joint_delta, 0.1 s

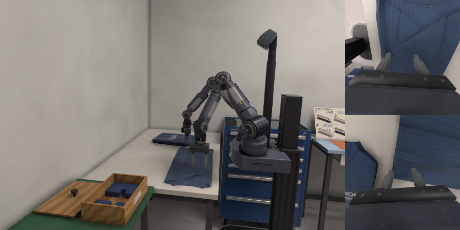R joints 0 48 -20 91 -8 39 -23, 507 -303 69, 0 0 -100, -29 96 0, 47. L joints -49 58 -61 124 -123 -34 41, 367 188 82, 0 0 -100, 100 -1 0, 60. Torso joints 572. Base. Camera 266 1645 614, 18 -97 -17, -98 -18 2

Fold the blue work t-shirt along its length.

R489515486478523511557500
